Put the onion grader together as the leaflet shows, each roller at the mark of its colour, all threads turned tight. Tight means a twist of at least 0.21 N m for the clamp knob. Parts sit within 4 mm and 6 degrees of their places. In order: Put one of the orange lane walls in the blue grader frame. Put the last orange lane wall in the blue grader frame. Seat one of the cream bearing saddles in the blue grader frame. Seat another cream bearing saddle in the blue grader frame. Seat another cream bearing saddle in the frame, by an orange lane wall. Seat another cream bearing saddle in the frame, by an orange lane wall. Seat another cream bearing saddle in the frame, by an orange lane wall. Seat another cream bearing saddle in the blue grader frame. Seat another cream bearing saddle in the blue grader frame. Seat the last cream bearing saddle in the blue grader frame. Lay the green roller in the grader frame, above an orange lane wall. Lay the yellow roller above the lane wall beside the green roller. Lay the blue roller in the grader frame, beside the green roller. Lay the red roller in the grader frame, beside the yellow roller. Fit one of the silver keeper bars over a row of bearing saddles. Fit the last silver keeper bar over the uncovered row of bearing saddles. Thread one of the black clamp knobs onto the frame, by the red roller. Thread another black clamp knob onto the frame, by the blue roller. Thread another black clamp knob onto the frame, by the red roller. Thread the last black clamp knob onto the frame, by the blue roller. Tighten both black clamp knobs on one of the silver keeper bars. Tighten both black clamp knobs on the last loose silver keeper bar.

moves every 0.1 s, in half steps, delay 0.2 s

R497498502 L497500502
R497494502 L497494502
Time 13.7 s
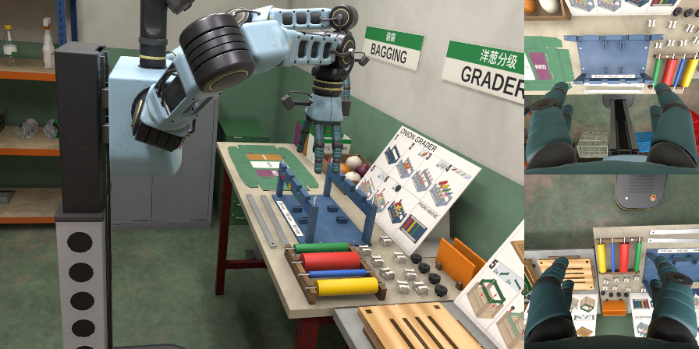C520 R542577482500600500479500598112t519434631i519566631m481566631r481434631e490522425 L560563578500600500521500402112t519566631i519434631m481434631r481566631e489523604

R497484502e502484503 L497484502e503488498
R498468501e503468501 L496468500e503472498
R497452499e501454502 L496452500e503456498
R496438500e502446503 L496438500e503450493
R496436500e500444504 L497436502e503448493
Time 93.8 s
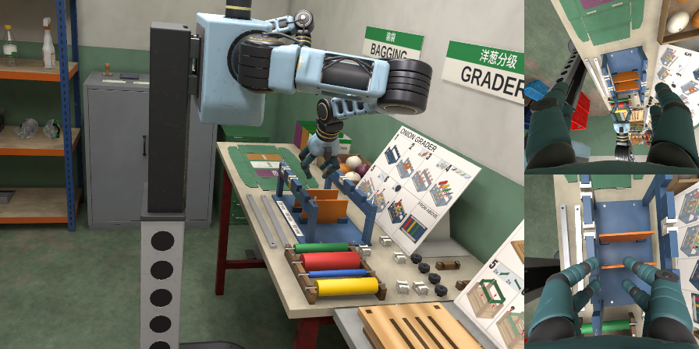C520 R558613557498591542599496515030t519477631i519523631m481523631r481477631e574533462 L542567643500592461600500500112t519566631i519434631m481434631r481566631e468539664

R588526366500510496500
R588532366500510496500e430512390
R588538366500510496500
R584542368500512496500
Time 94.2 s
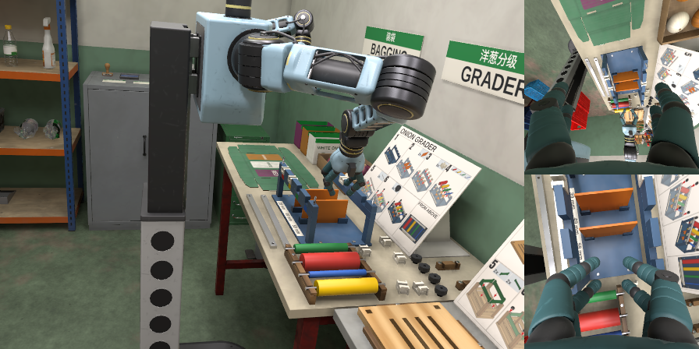C520 R574617533502591542600494508030t519477631i519523631m481523631r481477631e564532442 L541567643500592461600500500112t519566631i519434631m481434631r481566631e468539664

R585546370500512496500e440522439
R583554374500510496500e448524452
R581562375500510496500
R578572384500510496500
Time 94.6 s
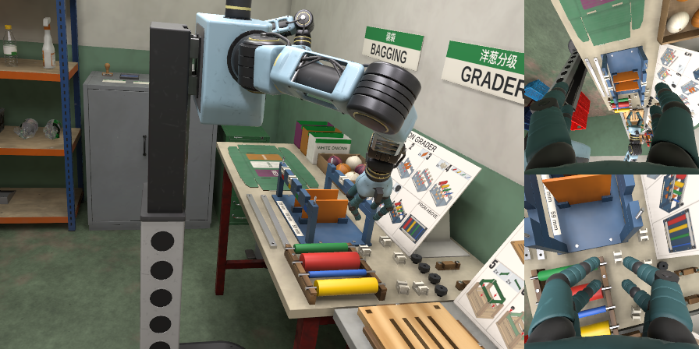C520 R587623514506590542600492502030t519477631i519523631m481523631r481477631e553536430 L542567643500592461600500500112t519566631i519434631m481434631r481566631e468539664

R570580398500508496500
R557582421500506496500
R539576449
R521556473
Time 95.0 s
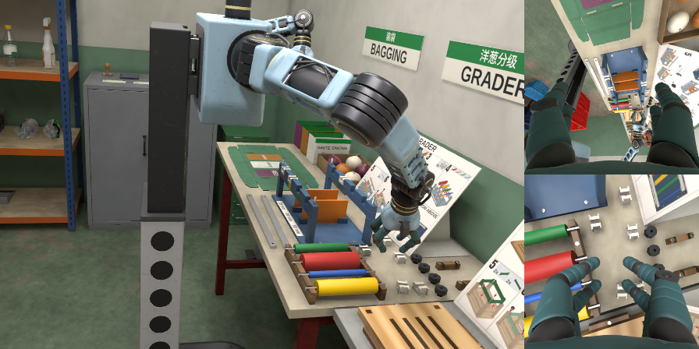C520 R600635496510590543600491497030t519477631i519523631m481523631r481477631e551541429 L542567643500592461600500500112t519566631i519434631m481434631r481566631e468539664

R509532487499502498500
R502514496
hold
hold
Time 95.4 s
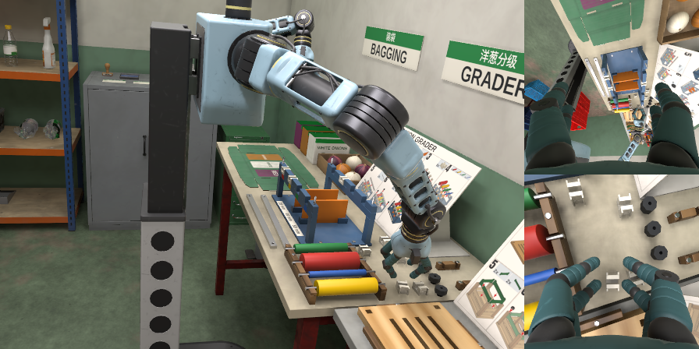C520 R604644490511590542599490496030t519477631i519523631m481523631r481477631e553544431 L542567643500592461600500500112t519566631i519434631m481434631r481566631e468539664

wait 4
R498498501
hold
hold
hold
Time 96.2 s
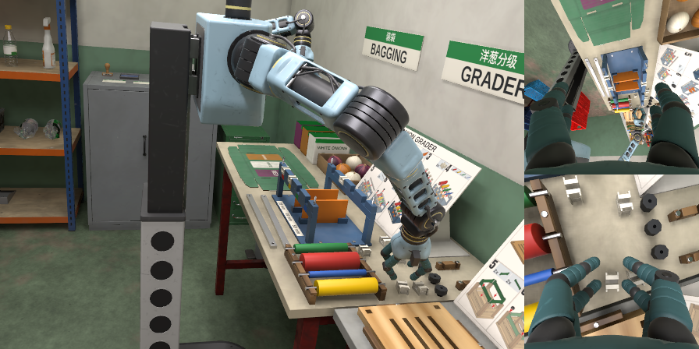C520 R604644491511590542599490495030t519477631i519523631m481523631r481477631e553544431 L542567643500592461600500500112t519566631i519434631m481434631r481566631e468539664

R499512498t500501500i500499500
R501524497t500504499i500494499m500494499r500505499
R501532497t500502500i500498500m500498500r500502500
R502532499t500504499i500493498m500494499r500506499
R502522499t500499500i500501500m500501500r500500501
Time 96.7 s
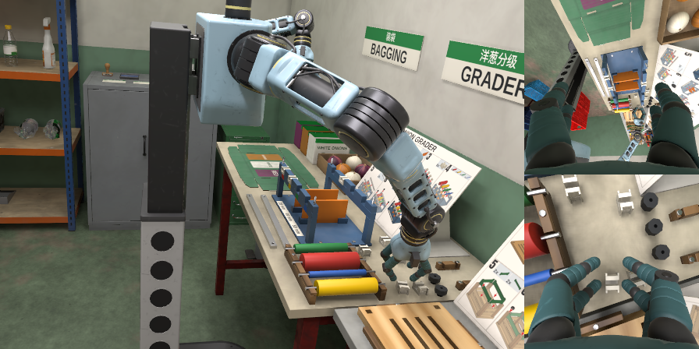C520 R604647491511590542599490495025t519479631i519521631m481521631r481478630e554546432 L542567643500592461600500500112t519566631i519434631m481434631r481566631e468539664

hold
hold
R497500499
hold
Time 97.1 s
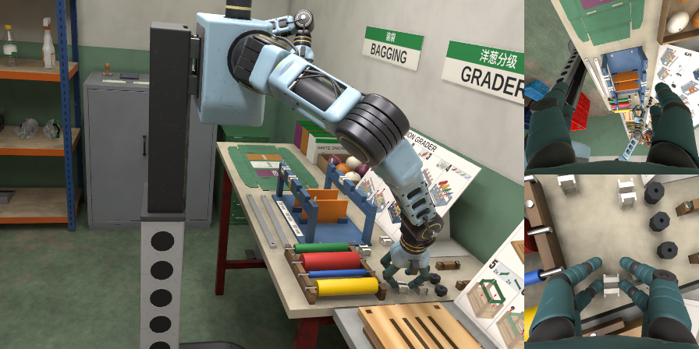C520 R604650491511590542599490495025t519479631i519521631m481521631r481479631e554548433 L542567643500592461600500500112t519566631i519434631m481434631r481566631e468539664

hold
Rt500504501i500496501m500496501r500505500
hold
Rt500505500i500495500m500496500r500505500
Rt500503499i500496499m500496499r500504499
Rt500505498i500491497m500491497r500510497
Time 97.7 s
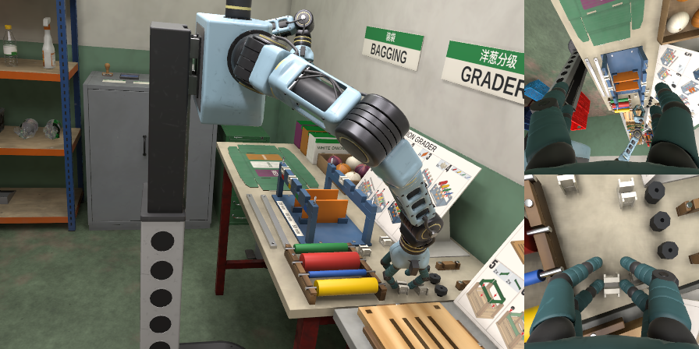C520 R604650491511590542599490495019t519482632i519518632m481518631r481482631e554548433 L542567643500592461600500500112t519566631i519434631m481434631r481566631e468539664

Rt500508497i500487495m500486495r500515494
Rt500506498i500490496m500487495r500513495
Rt500497501i500505502m500498500r500501500
hold
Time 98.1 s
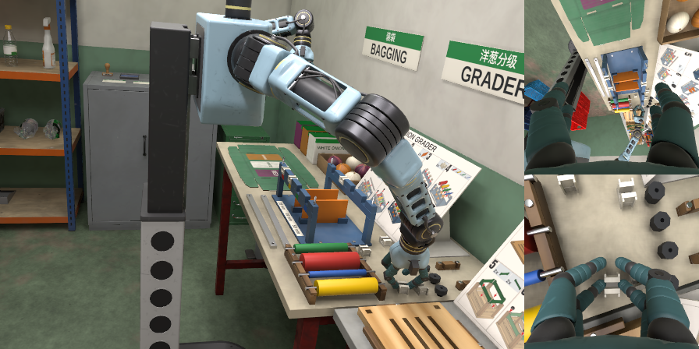C520 R604650491511590542599490495003t519489629i519508628m481517631r481484631e554548433 L542567643500592461600500500112t519566631i519434631m481434631r481566631e468539664

hold
R497486502
R495464503t500500501m500496500e500476493
R490434518500498500500m500496499
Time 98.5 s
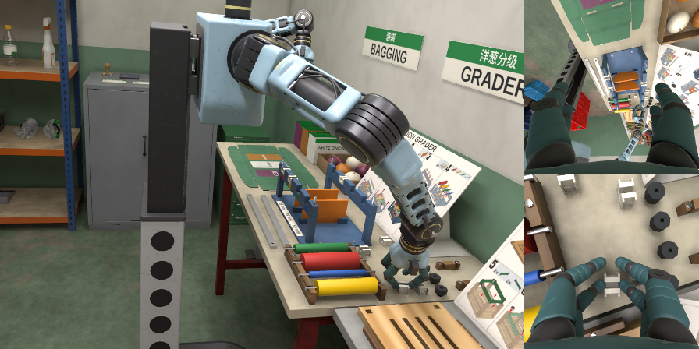C520 R604650491511590542599490495013t519485630i519514631m481517632r481483632e554548433 L542567643500592461600500500112t519566631i519434631m481434631r481566631e468539664

R483404540499496503500r500503499
R478388569500492504500m500496499
R474382593503490508500m500496499
R471386614503490508500r500504499
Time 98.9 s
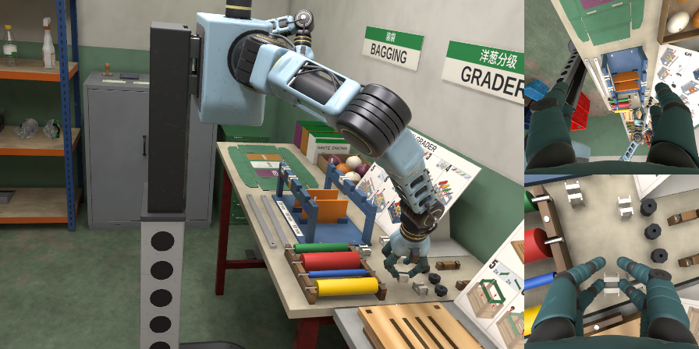C520 R603639495510590542599490497014t519485631i519515631m481516632r481483632e553540431 L542567643500592461600500500112t519566631i519434631m481434631r481566631e468539664

R470394628504488510500e540468536
R470404635504486510500m500496498r500505498e554466555
R469412641504486510500m500495498
R468422644504486510500
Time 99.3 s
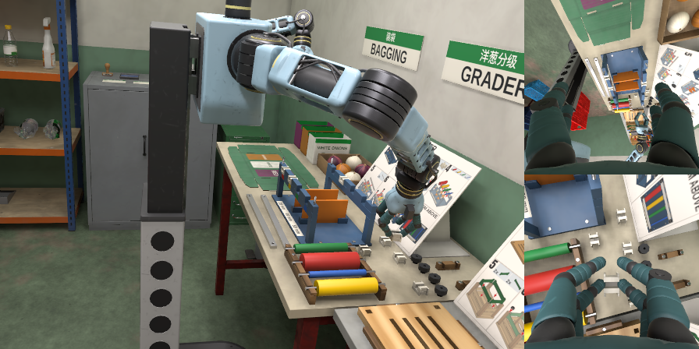C520 R598621514504590544600494503014t519485631i519515631m481516632r481483632e559535435 L542567643500592461600500500112t519566631i519434631m481434631r481566631e468539664

R467430649505486511500r500506498
R466442652506486510500
R467452656506486510500e555496619
R469470655506486510500m500494498e548504624
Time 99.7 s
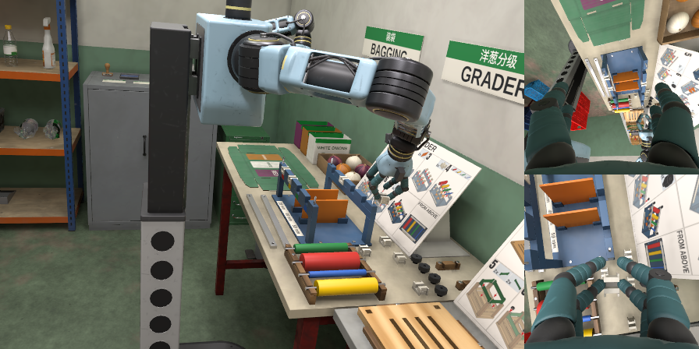C520 R594608538495589545599500510014t519485631i519515631m481516631r481483631e569531450 L542567643500592461600500500112t519566631i519434631m481434631r481566631e468540664

R469492648508486509500r500507498e537514628
R473520629508488509500
R479546601507490507500
R485562566
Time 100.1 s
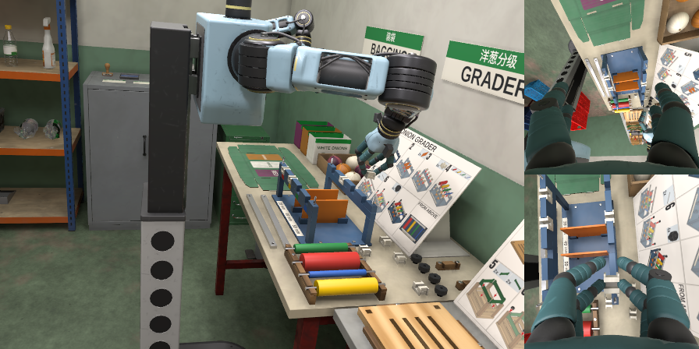C520 R588605566485587547598506520014t519485631i519515631m481516631r481483631e576533470 L542567643500592461600500500112t519566631i519434631m481434631r481566631e468539664

R492566536r500508498
R495554515
R498538504m500493498r500508497
R500520500502500499500
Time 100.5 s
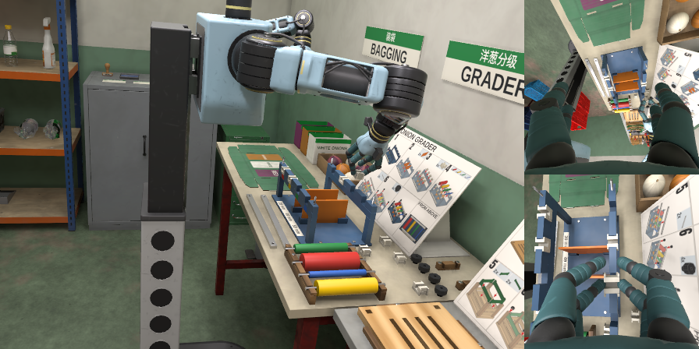C520 R586614575482586548597508523014t519485631i519515631m481516631r481484632e576541480 L542567643500592461600500500112t519566631i519434631m481434631r481566631e468539664

hold
Rr500508497
hold
R498500497m500492497
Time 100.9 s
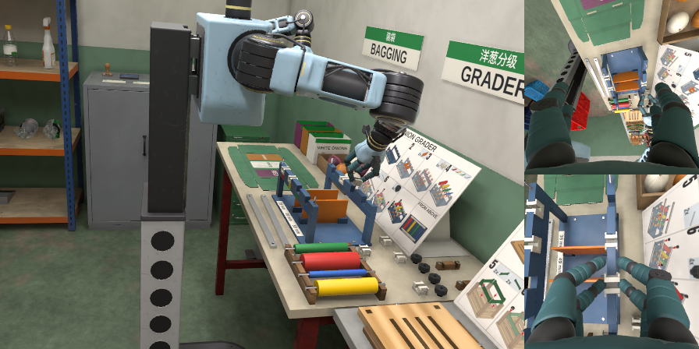C520 R587617576482586548597508523014t519485631i519515631m481517631r481484631e576542480 L542567643500592461600500500112t519566631i519434631m481434631r481566631e468539664

hold
Rm500491497
hold
hold
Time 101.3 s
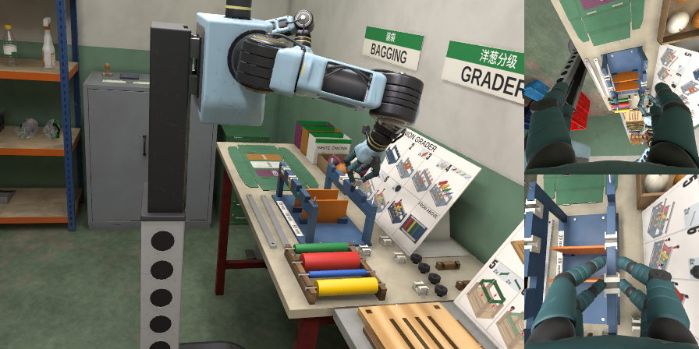C520 R587617576482586548597508523014t519485631i519515631m481516631r481484631e576542480 L542567643500592461600500500112t519566631i519434631m481434631r481566631e468539664

Rr500509497
R500498496m500491497
hold
hold
Rm500490497
R498500497
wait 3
R500502496501500502500r500510497
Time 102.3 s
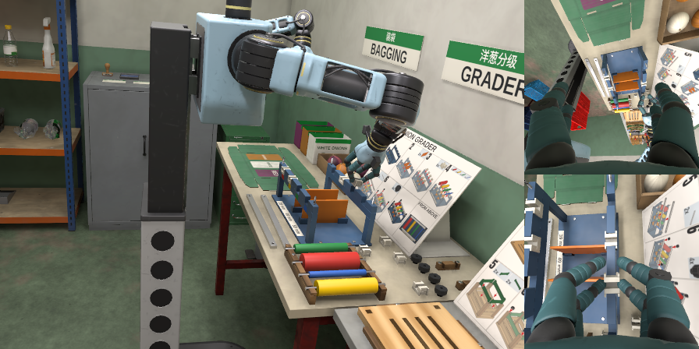C520 R587617575482586548597508523014t519485631i519515631m481516631r481484631e576542480 L542567643500592461600500500112t519566631i519434631m481434631r481566631e468539664

R501504494503502505500
R501506494m500489496
R501504494
R498504494500500500500
R497502495497498499500
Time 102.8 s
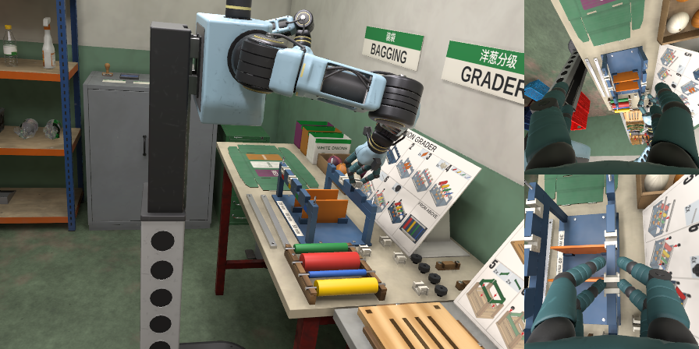C520 R587618575481585549597509522014t519485631i519515631m481516631r481484631e576544479 L542567643500592461600500500112t519566631i519434631m481434631r481566631e468539664

R494502499489498498500r500511496
R494502502482498495500
R493502504483500492500
R492502503490500488500e502476522
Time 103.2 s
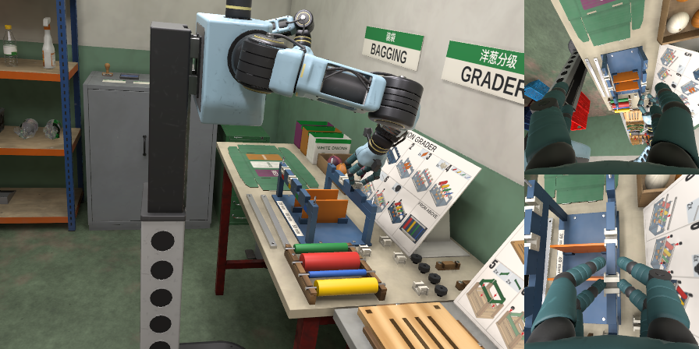C520 R587619575481586547597510522014t519485631i519515631m481516631r481484631e576543481 L542567643500592461600500500112t519566631i519434631m481434631r481566631e468539664

R492504498497500481500m500489496e503472508
R490504495503500475500
R492504495506500480500
hold
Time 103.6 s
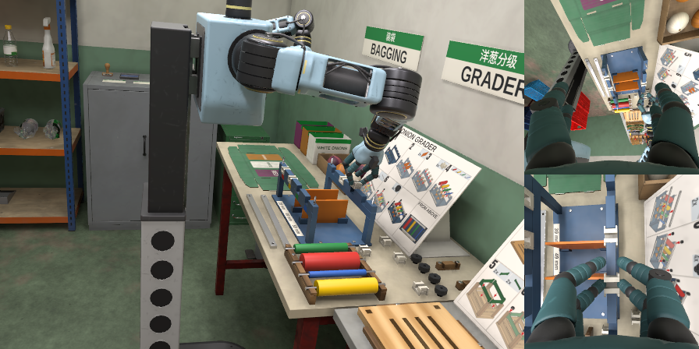C520 R586620575488590541597503522014t519485631i519515631m481516631r481484631e576538484 L542567643500592461600500500112t519566631i519434631m481434631r481566631e468539664

R496500498r500511496
Rm500488496
Rr500512495
hold
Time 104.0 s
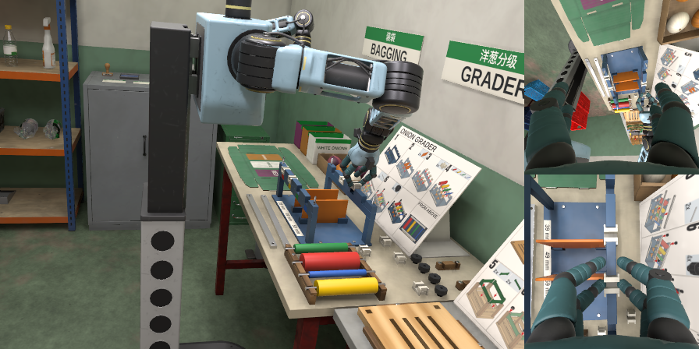C520 R586620575494590543597496522014t519485631i519515631m481516631r481484631e577537483 L542567643500592461600500500112t519566631i519434631m481434631r481566631e468539664

hold
hold
R498506497
R498514497
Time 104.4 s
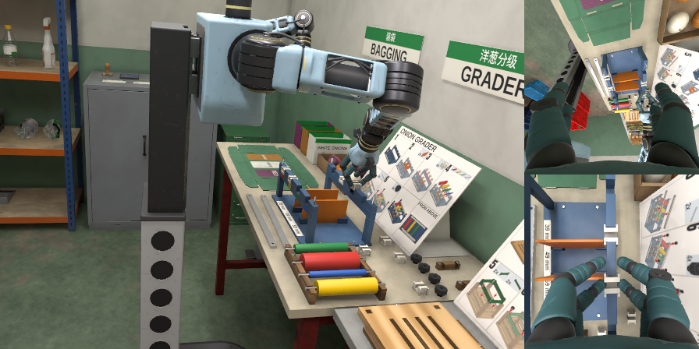C520 R586620575494590543597496522014t519485631i519515631m481516631r481485631e577537483 L542567643500592461600500500112t519566631i519434631m481434631r481566631e468539664

R498520497m500487495
R499520498
R497514499
hold
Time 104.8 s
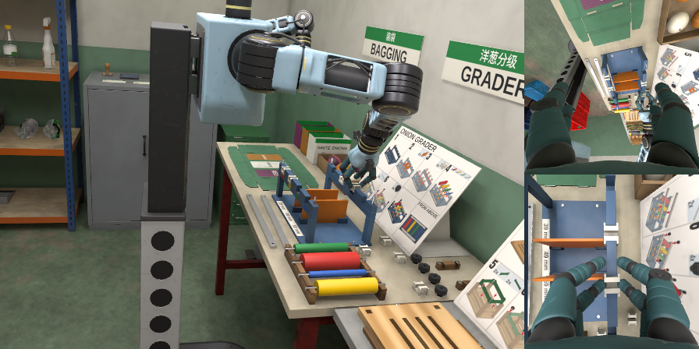C520 R586623575494590543597496522014t519485631i519515631m481516631r481485631e576539484 L542567643500592461600500500112t519566631i519434631m481434631r481566631e468539664

R498502497
R498500497
hold
hold
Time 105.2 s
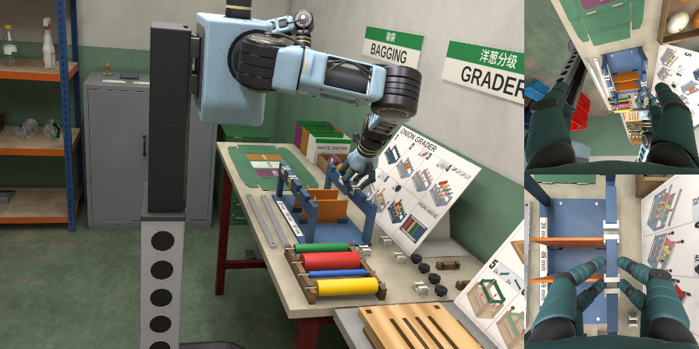C520 R586624575494590543597496522014t519485631i519515631m481516631r481484631e576540484 L542567643500592461600500500112t519566631i519434631m481434631r481566631e468539664

Rt500492500i500508500m500495496r500503497
Rm500497496r500502497
Rm500498497r500501497
Rm500499498r500500498
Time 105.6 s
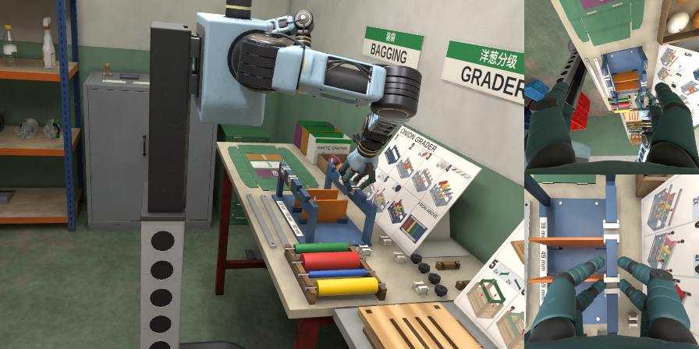C520 R586624575494590543597496522024t519479631i519520631m481516630r481484630e576540484 L542567643500592461600500500112t519566631i519434631m481434631r481566631e468539664

Rm500500499r500499499
Rm500501499r500498500
Rm500501500r500497501
Rm500502501r500496502
Rm500502501r500496502
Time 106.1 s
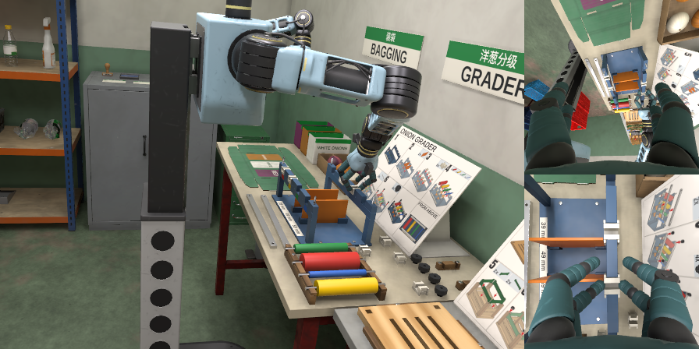C520 R585624575494590543597496522029t519477631i519523631m481518629r481482629e576540484 L542567643500592461600500500112t519566631i519434631m481434631r481566631e468539664

Rm500503502
R499488498m500503502r500498501
R499470498m500503501
R500446493e503468486
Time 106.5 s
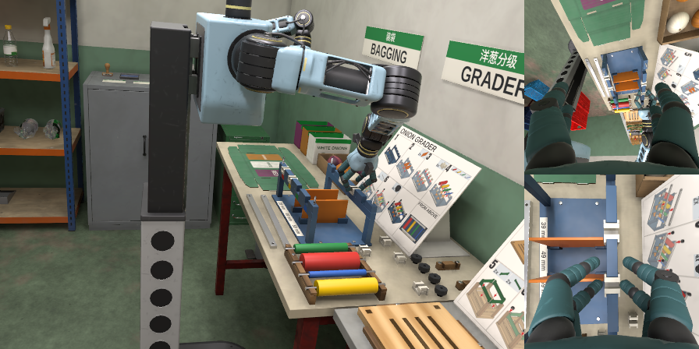C520 R585624575494590543597496522030t519477631i519523631m481521630r481478631e576540484 L542567643500592461600500500112t519566631i519434631m481434631r481566631e468539664

R503424482e504452476
R510418460
R519424433501498497500
R527444402
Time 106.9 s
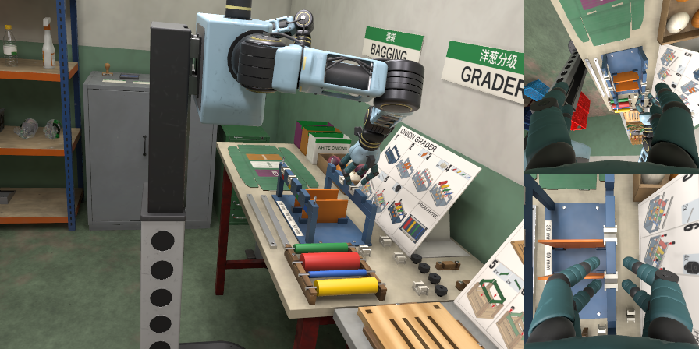C520 R586615574494590543597495522030t519477631i519523631m481523631r481477631e577533480 L542567643500592461600500500112t519566631i519434631m481434631r481566631e468540664

R539468371
R545494351499500498500e469498377
R550518340499500498500e460510378
R550536337498500497500e456518390
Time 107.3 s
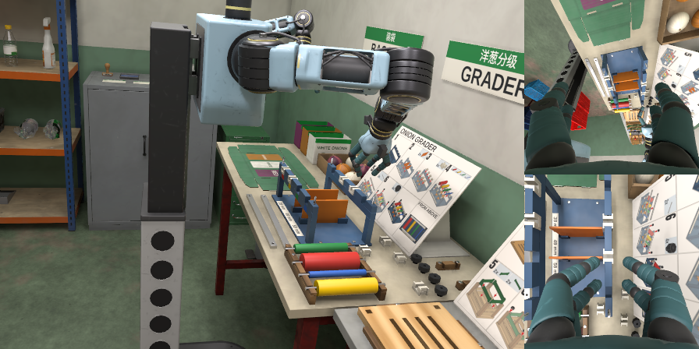C520 R592607555496590544597494523030t519477631i519523631m481523631r481477631e574529462 L542567643500592461600500500112t519566631i519434631m481434631r481566631e468540664

R550550340e452524402
R549562343498500497500e453528419
R549570346e453532430
R547578351500500496500e457538444
